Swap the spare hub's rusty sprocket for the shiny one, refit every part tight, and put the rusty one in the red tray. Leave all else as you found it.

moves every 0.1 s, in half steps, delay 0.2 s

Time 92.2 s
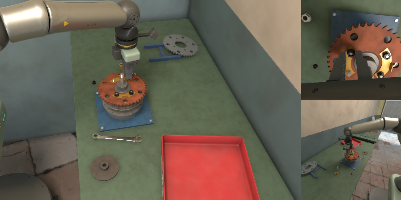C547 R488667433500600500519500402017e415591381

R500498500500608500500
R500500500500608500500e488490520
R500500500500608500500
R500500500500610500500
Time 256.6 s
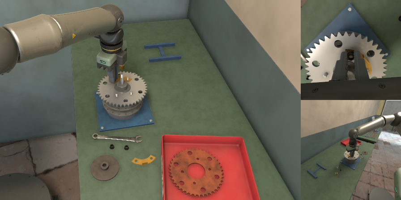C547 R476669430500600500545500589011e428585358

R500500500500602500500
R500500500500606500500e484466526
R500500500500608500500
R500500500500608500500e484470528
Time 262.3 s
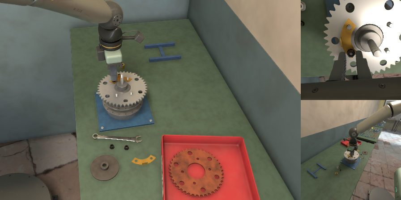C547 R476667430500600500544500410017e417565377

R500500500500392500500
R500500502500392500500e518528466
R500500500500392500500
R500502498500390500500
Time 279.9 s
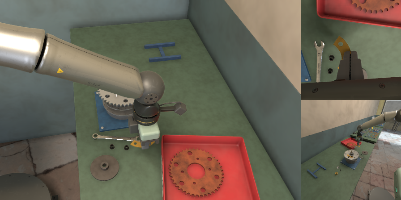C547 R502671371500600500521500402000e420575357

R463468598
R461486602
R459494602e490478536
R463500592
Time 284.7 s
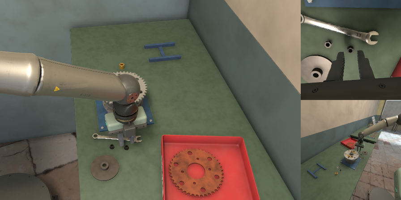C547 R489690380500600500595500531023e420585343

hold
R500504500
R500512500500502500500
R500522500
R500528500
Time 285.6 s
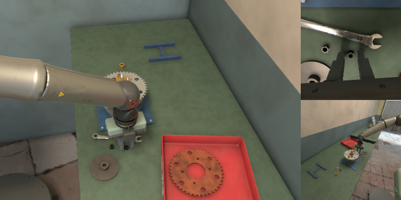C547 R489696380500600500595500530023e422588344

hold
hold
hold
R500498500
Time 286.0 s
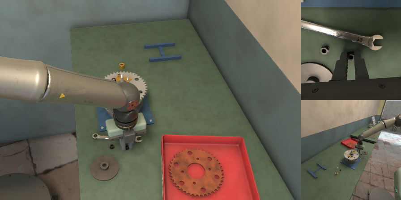C547 R489696380500600500595500530011e422588344

R500486500
R500472500
R500448500e482478496
R500426500e476468498
R500414508500494500500e474464504
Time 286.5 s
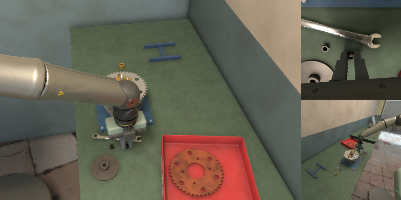C547 R489692380500600500595500531011e420585343

R500414522500482500500
R502418546500464502500
R505424572500448502500
R507446594500432500500
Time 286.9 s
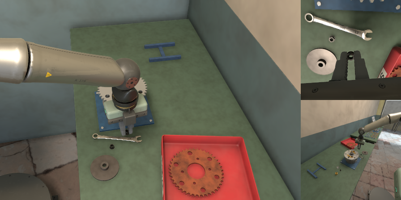C547 R489673383500600500592500540011e416577346

R507470604500422500500
R507488600500426500500e540526532
R507498588500434500500e538528530
R505502562500452500500e528522524
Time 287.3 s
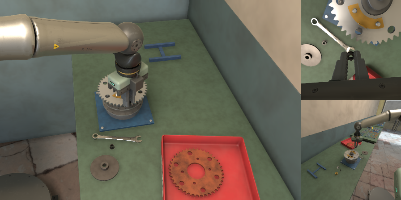C547 R491663404500600500559500581011e422579353

R502504538500472500500
R500504516500488500500
hold
R500500500
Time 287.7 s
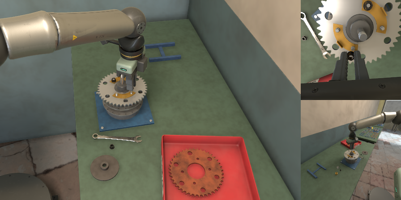C547 R491663416500600500532501595011e427583357

hold
hold
R500504500
R500512500
R500520500
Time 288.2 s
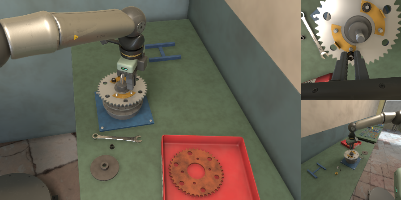C547 R491663416500600500531501595011e427583357

R500526498
R500524498
R500516500502502498500
R500508500500518498500
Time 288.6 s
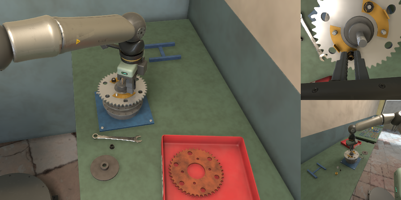C547 R491668416499600500531501595011e428585357

R502502500500542500500
R500502500500572500500e496484514
R500502500500596500500
R500502500500606500500
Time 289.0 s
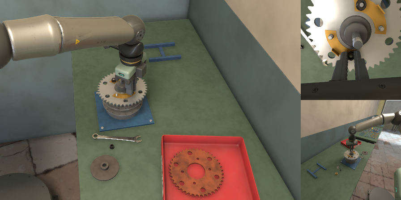C547 R491669416500600500559500581011e427582359

R502502500500610500500
R500502500500610500500e490478528
R500502500500610500500
R500502500500608500500
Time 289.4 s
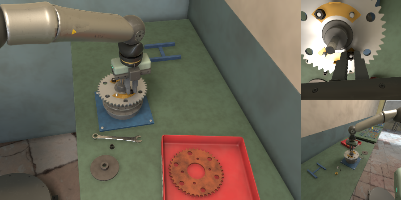C547 R491669416500600500599500512011e425576365

R500502500500608500500
R500502500500610502500
R500502500500610500500e494484530
R500502500500610500500
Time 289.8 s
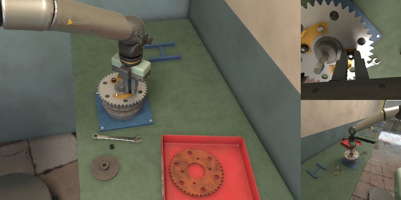C547 R491669416500600500576500435011e422571373

R500502500500610500500
R500502500500608500500
R500502500500608500500
R500502500500610500500e494492528
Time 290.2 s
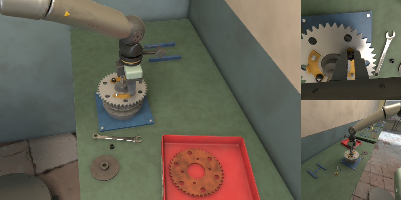C547 R491669416500600500503500400011e420568380

R500502500500610500500
R500502500500608500500
R500502500500608500500
R500502500500610500500
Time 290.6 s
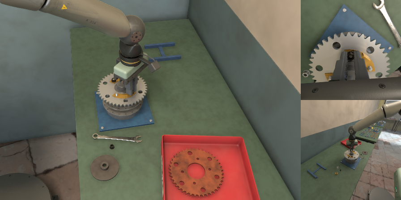C547 R491669416500600500428500430011e418566386

R500502500500610500500
R500502500500608500500e496496524
R500502500500608500500
R500502500500608500500
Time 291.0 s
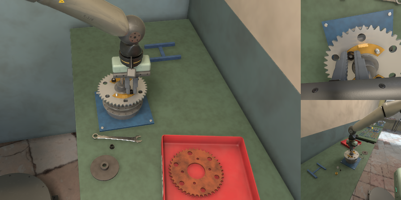C547 R491669416500600500400500506011e417564393

R502502500500604500500
R502502500500582500500
R502502500500556500500
R502502500500528500500
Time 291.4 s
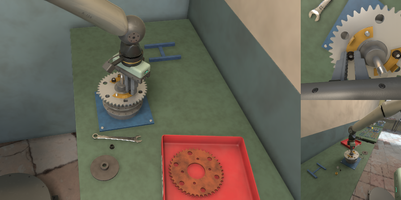C547 R491669416500600500430500572011e416564400

hold
hold
R502502500500500500510
R502502500500500500506
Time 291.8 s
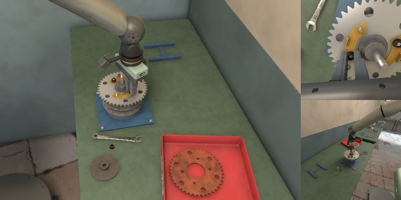C547 R491669416500600500440500580011e416564401

hold
hold
R500498500500496500500
R500492500500482500500
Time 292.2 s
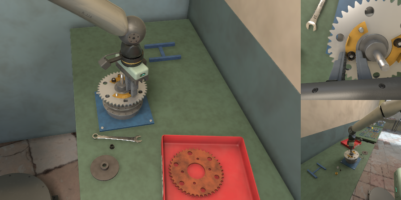C547 R492669416500600500441500580017e416564401

R500484500500464500500
R500488500500434500500e498496474
R500496500500406500500
R500500500500394500500
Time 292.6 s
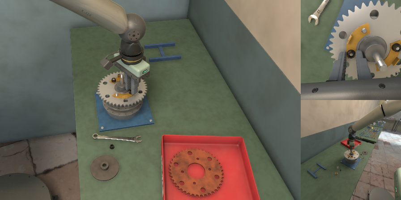C547 R491667416500600500420500560017e415563398

R500500500500392500500
R500502500500392500500
R500502500500392500500e508506464
R500500500500392500500
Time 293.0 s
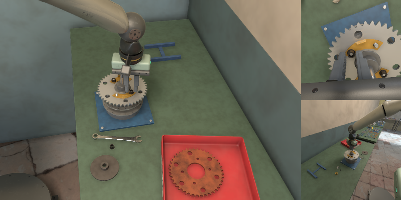C547 R492667416500600500402500483017e417564392

R500498498500392500500
R500500502500392502500
R500502500500392502500
R500502498500392500500e510512464
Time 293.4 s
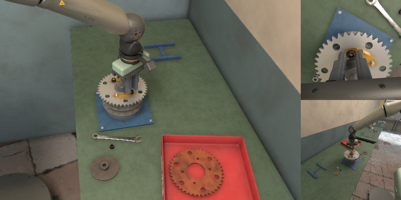C547 R491667416500600500446500416017e418565385

R498500500500392500500
R500500500500392500500
R500500500500392500500
R500500500500392500500
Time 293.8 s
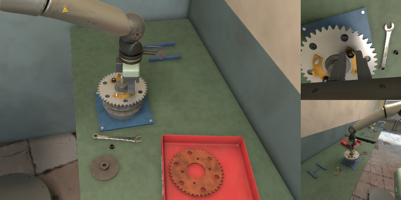C547 R491667416500600500525500403017e420568378

R500500500500392500500e512520464
R500500500500392500500
R500500500500392500500
R500500502500392500500
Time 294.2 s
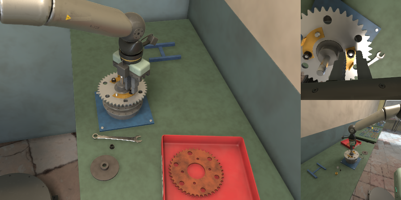C547 R491667416500600500588500452017e422572370

R500500500500390500500e514528466
R500502498500392500500
R500500500500392500500
R500500502500392500500
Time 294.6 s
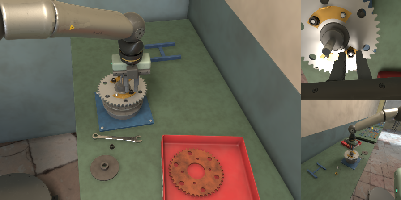C547 R491667416500600500595500532017e425577363

R500502500500396500500e512530472
R500510500500420500500
R500516498500450500500
R500512500500476500500
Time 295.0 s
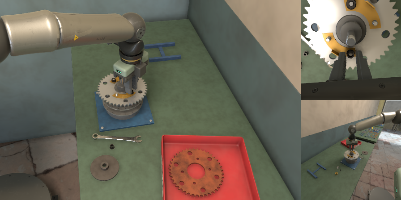C547 R491668416500600500549500587017e427583358

hold
R500500502
R500500502500500500483
R500500500
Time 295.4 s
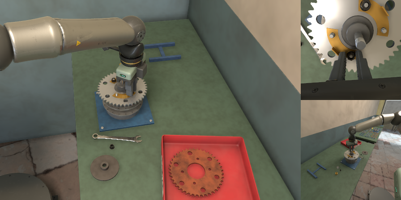C547 R491670416500600500539500592017e428584357

hold
hold
R500500500500504500500
R500500500500520500500
R500500500500540500500
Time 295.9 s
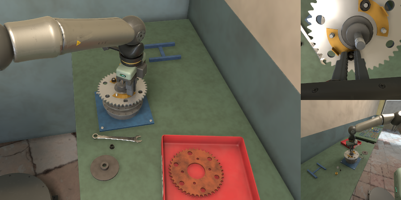C547 R491670416500600500540500592011e428584358

R500500500500568500500e494484514
R500500500500594500500
R500500500500606500500
R500500500500608500500e490474528
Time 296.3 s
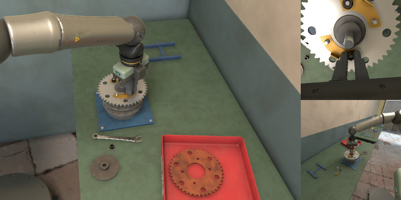C547 R491670416500600500579500562011e426580361

R500500500500608500500
R500500500500606500500
R500500500500606500500e490478530
R500500500500608500500
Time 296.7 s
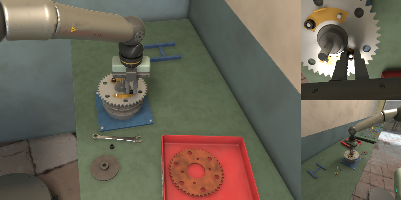C547 R491670416500600500599500485011e424575368

R502500500500608500500
R502500500500608500500e492484530
R502500500500608500500
R502500500500608500500
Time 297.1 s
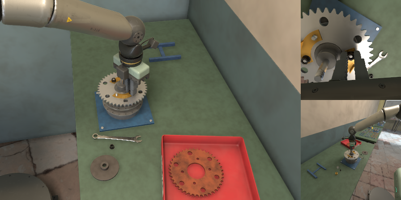C547 R491670416500600500557500418011e422570374

R502500500500608500500
R502500500500608500500e492490530
R502498500500608500500
R502498500500606500500
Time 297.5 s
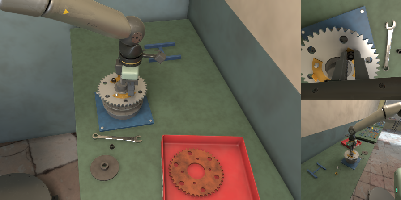C547 R491670416500600500478500402011e420567382

R502498500500606500500
R502498500500608500500
R502498500500608500500e494494526
R502498500500608500500
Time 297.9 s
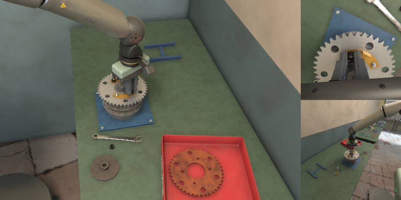C547 R491670416500600500414500449011e418565389

R502498498500608500500
R500498500500608500500
R500498500500606500500
R500498500498602500500e496498524
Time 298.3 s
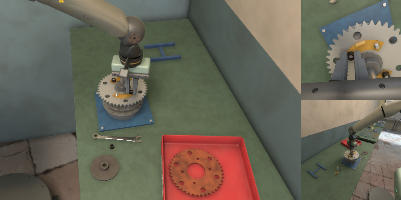C547 R491670416500600500404500528011e416564396

R500498498498580500500
R500498498500554500500
R500498500500526500500
R500498500500508500500
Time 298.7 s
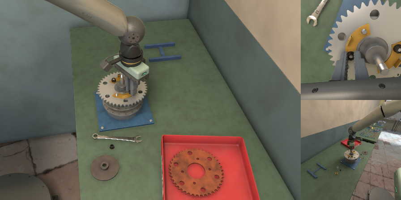C547 R491670416500600500437500578011e416564400

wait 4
R500496498
hold
hold
R500496498500500500510
R500496498500500500506
hold
hold
hold
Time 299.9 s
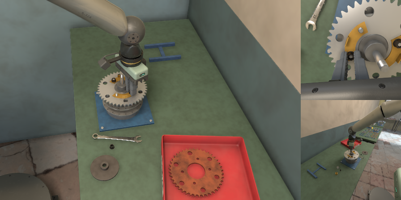C547 R491670416500600500440500580011e416564400

hold
R500496502500492500500
R500488502500476500500
R500486500500448500500
